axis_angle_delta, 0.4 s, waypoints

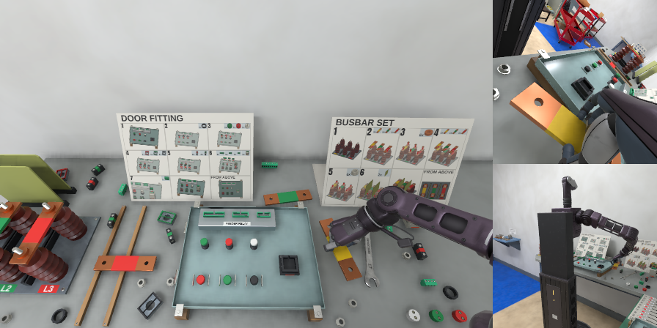R 346 -301 70, 0 -1 -100, -8 100 -1, 22, tips 13 15 91, 14 62 92, 5 37 53, -8 34 48, -18 35 43. Base. Head -9 49. Camera 128 -16 715, 65 -10 -75, -15 -99 0

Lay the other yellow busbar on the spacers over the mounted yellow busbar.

position: 4.6 6.4 5.8; rotation: 0.04 0.01 -1.00 10.2; gripper: 0.7; thumb: 0.1 1.6 -0.5; index: 0.2 -1.6 -0.7; middle: 0.0 0.0 -0.1; ring: 0.0 0.1 -0.2; little: 0.0 0.0 -0.1
base: 0.0 0.0 0.0
